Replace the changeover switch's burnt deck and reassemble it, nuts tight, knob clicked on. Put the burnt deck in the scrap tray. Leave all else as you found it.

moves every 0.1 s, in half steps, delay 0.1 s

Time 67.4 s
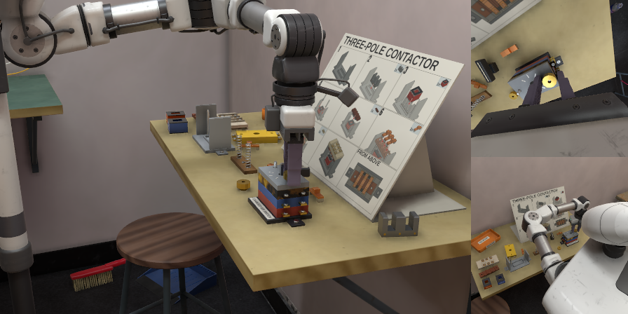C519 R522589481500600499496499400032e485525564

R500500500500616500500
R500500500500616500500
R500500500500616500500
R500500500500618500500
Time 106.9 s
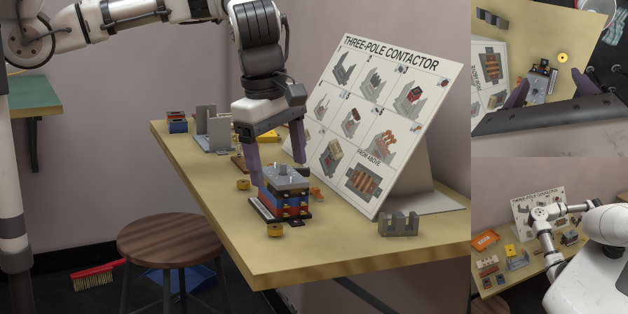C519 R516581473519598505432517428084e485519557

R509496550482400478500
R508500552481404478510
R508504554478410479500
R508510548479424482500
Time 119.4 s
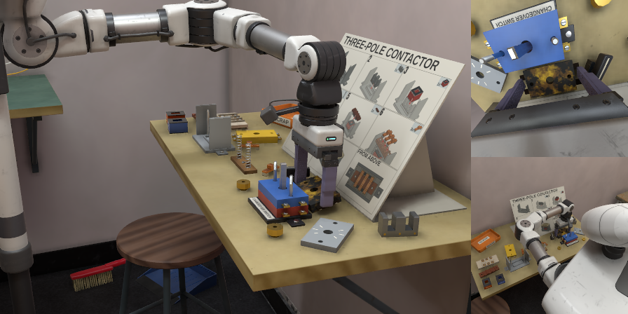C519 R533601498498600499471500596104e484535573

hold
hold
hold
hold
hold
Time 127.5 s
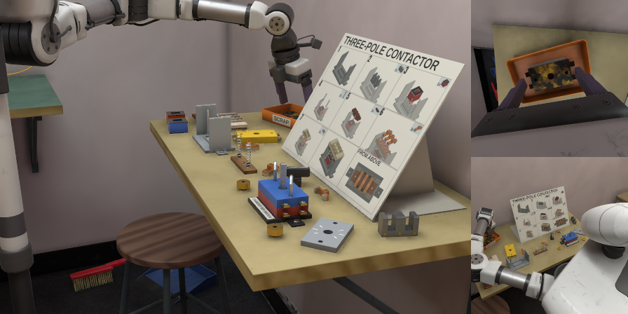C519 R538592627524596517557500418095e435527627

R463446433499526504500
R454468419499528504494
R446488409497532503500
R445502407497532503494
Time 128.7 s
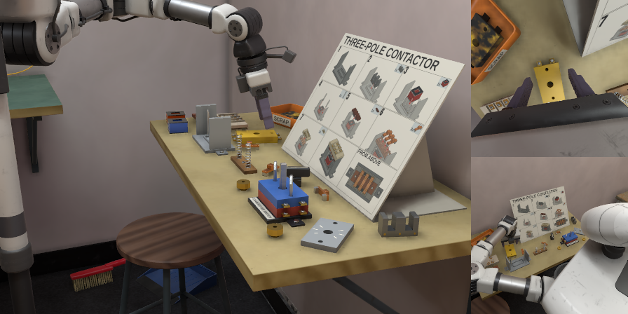C519 R517596591524597502511500401071e424526631

hold
hold
hold
hold
hold
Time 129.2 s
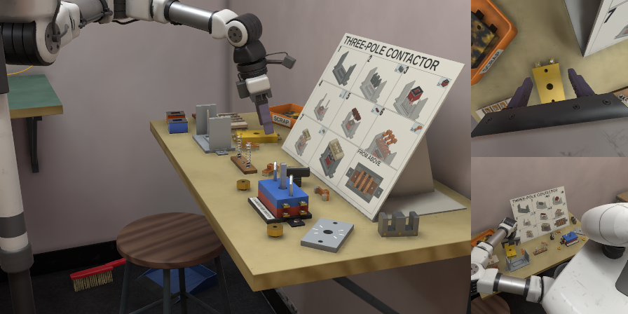C519 R517598591524597502511500401071e424527631

R498512506
R496522509
R496528509
R499526504500502500500
R500516500
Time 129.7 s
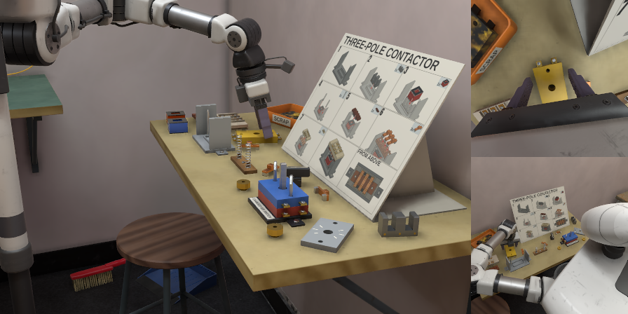C519 R517601592524597502511500401071e423529632

R501506498
hold
R500500500500500500478
hold
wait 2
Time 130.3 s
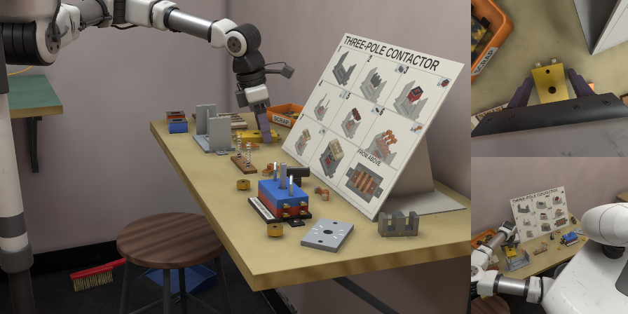C519 R517604592524597502510500400071e424530632

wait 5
R500500500500500500490
hold
hold
hold
hold
R500484500
R500468500
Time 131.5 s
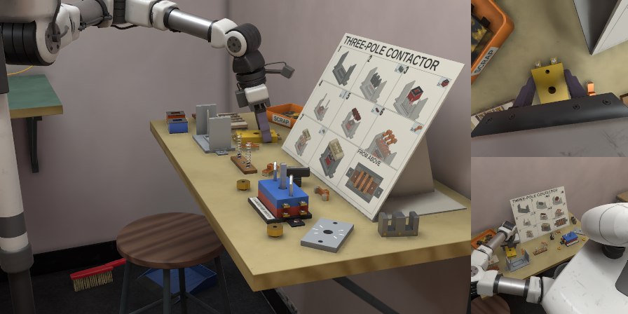C519 R517604592524597502510500400056e424530632

R500450500500504500500
R499438497499508502500
R498422493501516503500
R499412487501524503500
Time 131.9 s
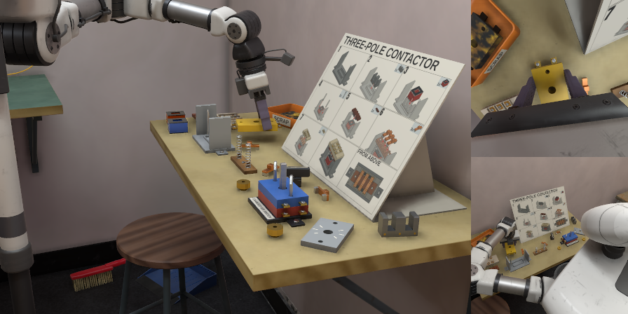C519 R517595592524597501507500400056e422526632

R500410466500530504500
R501418441500534504500
R501440411502540505500
R501464389500544504500
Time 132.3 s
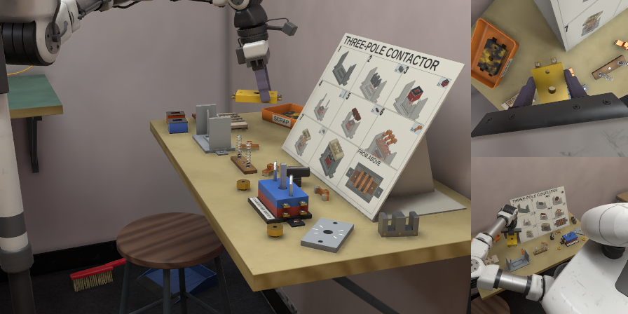C519 R517577585521598497487500401056e424517629

R501484377499548504500
R501496372499550502500
R500500370499550502500
R500500368497552501500e580516457
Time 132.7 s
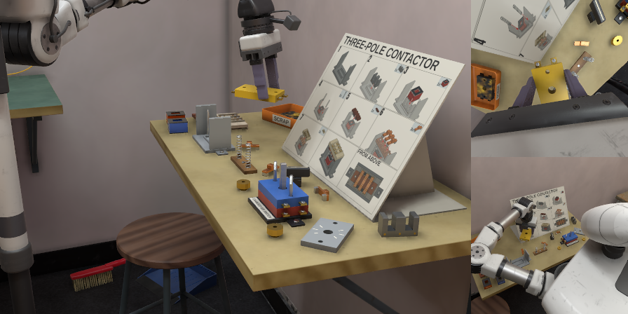C519 R517572560517598491454500411056e437516623

R500500368496552499500
R502500370496550499500
R502498370496548499500
R502498370496546499500
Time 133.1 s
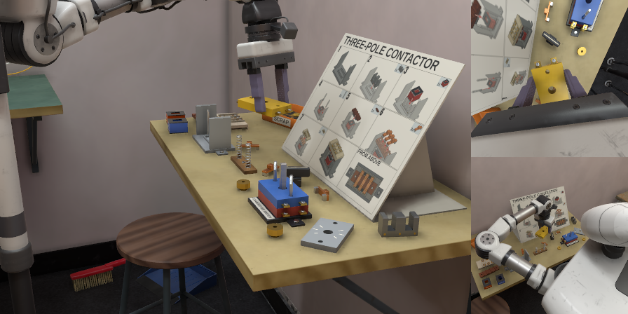C519 R517572533513598484425499434056e454518613

R500502374497542497500
R502506381495538496500
R501514400495530496500
R501522423497522497500
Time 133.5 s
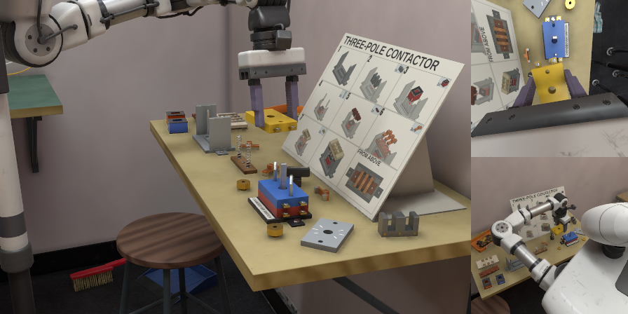C519 R517573506508597479408499460056e469520598

R500526455498514499500
R500524478
R500514496500502500500
R500504500
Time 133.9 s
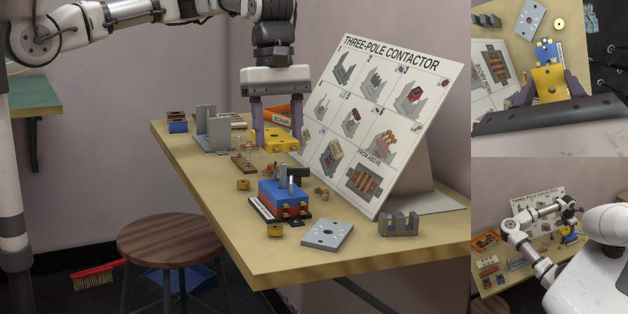C519 R517578495507597476404499471056e475524591

hold
hold
hold
R505500487
R509500471
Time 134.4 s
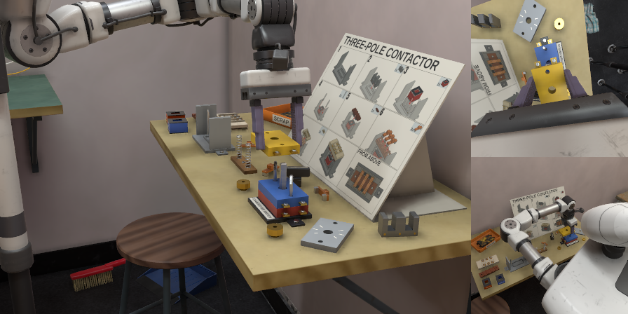C519 R517579495507597477404500471056e475524591

R512502457
R513504454
R511508464
R507512477
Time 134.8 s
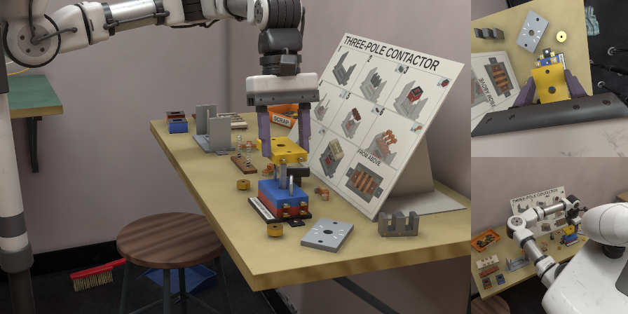C519 R520580486506597477404500471056e478524583

R504510489
R501504496
hold
hold
hold
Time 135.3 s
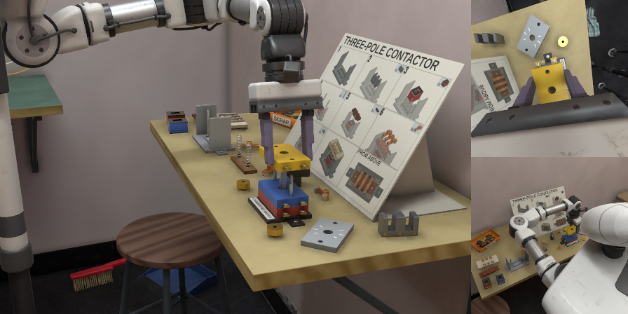C519 R521582484507597477404500471056e480525581

R499502502
R499506502
R500510500
R500510500
R500510500
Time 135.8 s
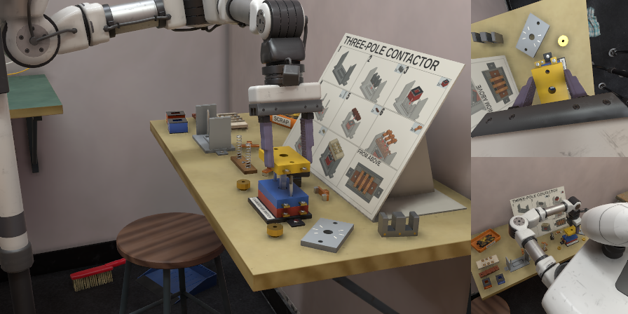C519 R521583484507597477404500471056e480526581

R500510500
R500510500
R500510500
R500510500
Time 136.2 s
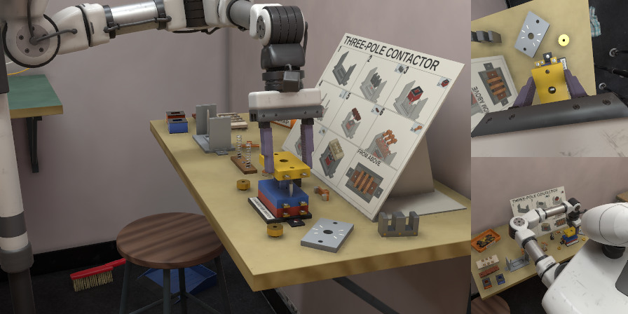C519 R521586484507597477404500471056e480527581

R500510500
R500510500
R500510500
R500510500
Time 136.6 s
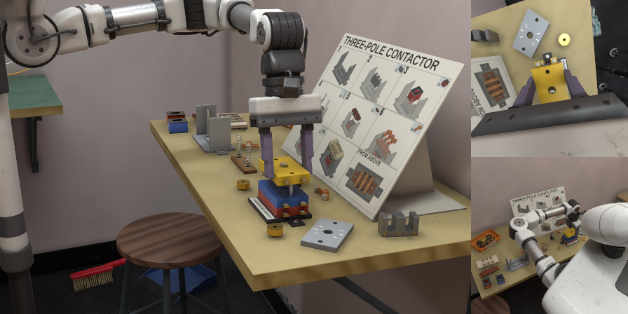C519 R521588484507597477404500471056e480528581

R500508500
R500512500
R500518500498500499500
R500522500
R500526500
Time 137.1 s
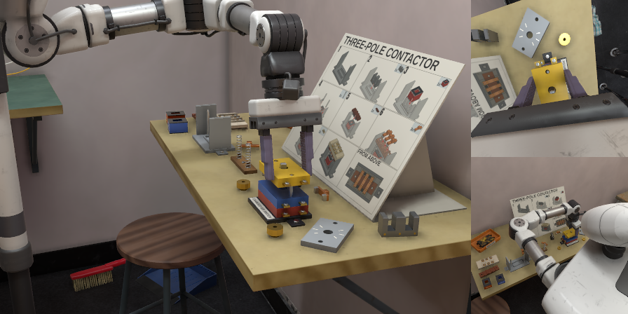C519 R521588484507597477404500471056e480528581

R500532500
R500502500500500500500
hold
hold
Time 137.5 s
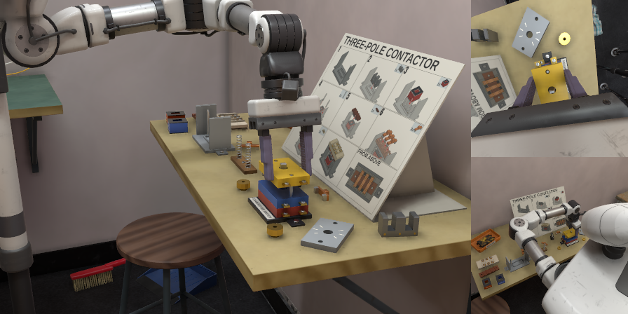C519 R521588484507597477404500471056e480528581

hold
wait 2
R500500500
R500504500
R500510500
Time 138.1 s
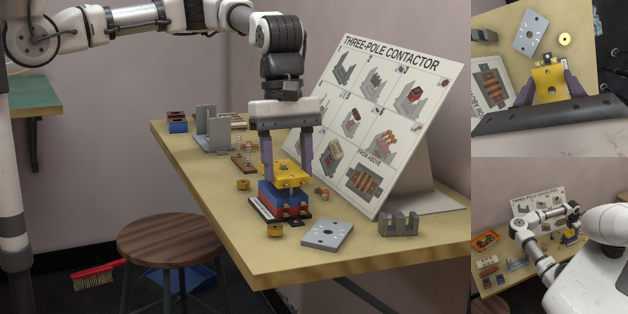C519 R521589484507597477404500471056e480528581

R500512500
R500512500
R500512500
R500512500
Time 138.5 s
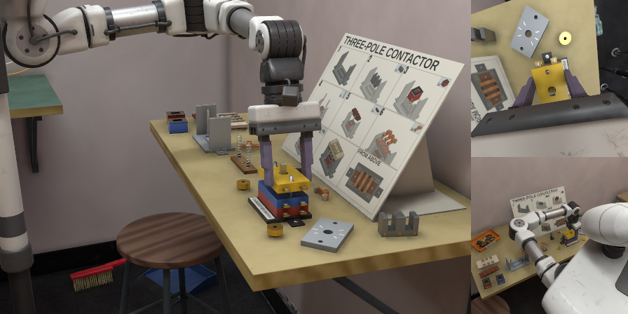C519 R521591484507597477404500471056e480530581

R500510500
R500508500
R500506500
hold
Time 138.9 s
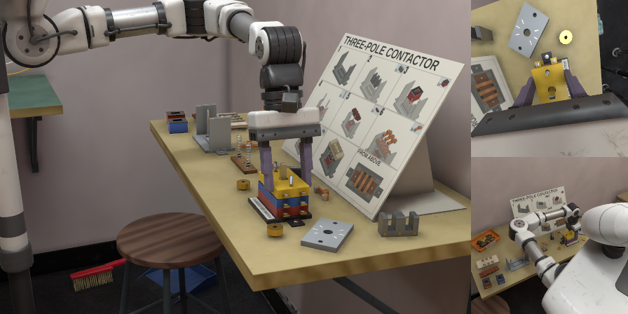C519 R521594484508597477404501471056e481531581

hold
R500500500
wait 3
R500500500500500500510
R500500500500500500509
hold
hold
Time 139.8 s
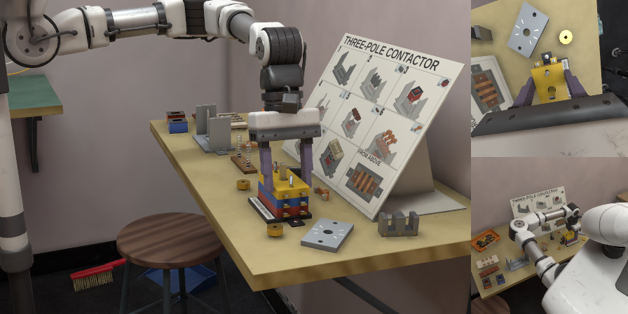C519 R521594484507597477404500471064e481531581

R500498500
R500488500
R500474500
R500460500
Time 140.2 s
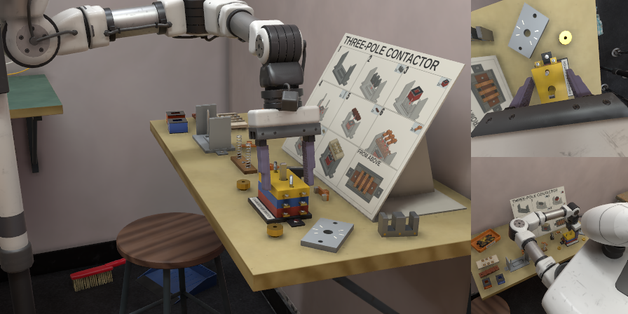C519 R521592484507597477404500471065e480530581

R501452498500498500504
R507452488500490500500
R519460473501480498517
R535474447499460497500
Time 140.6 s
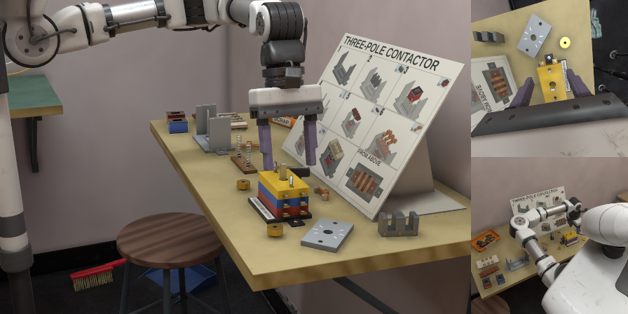C519 R522583482509597477406500467065e480526580

R546490428498442495531
R550516423494432493500
R545540431490430492513
R535562453490436492500
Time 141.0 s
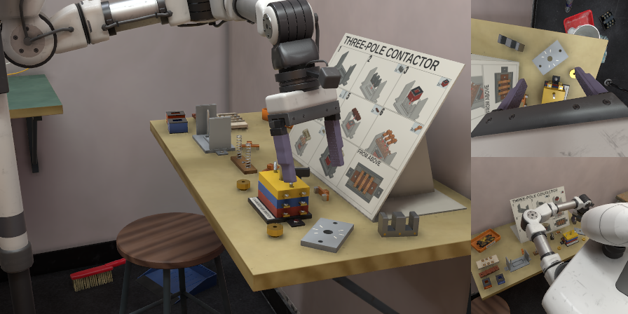C519 R531582468521596480427502432103e484522566

R521570474490446492500
R511562489494464493500
R503546497495482496500
R502530501498492499500
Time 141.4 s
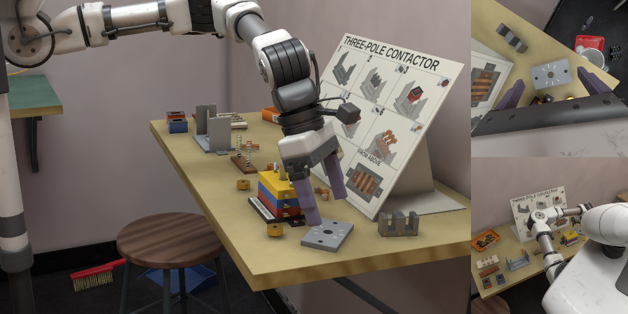C519 R535595463531594484454500411105e486526557

R500520500
R500508500
hold
hold
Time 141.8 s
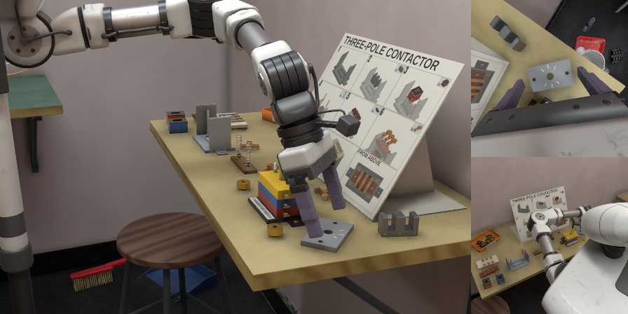C519 R535599463531594484456499410105e487528557

R500500500
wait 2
R500512500
R501524498
R501528498
R500522500
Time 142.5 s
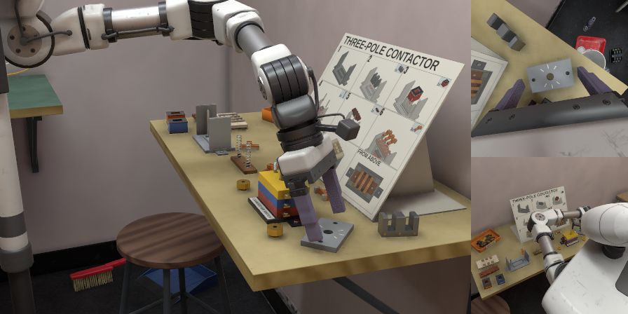C519 R535601463531594484455500410105e487529556

hold
hold
hold
R500500500500502500480
hold
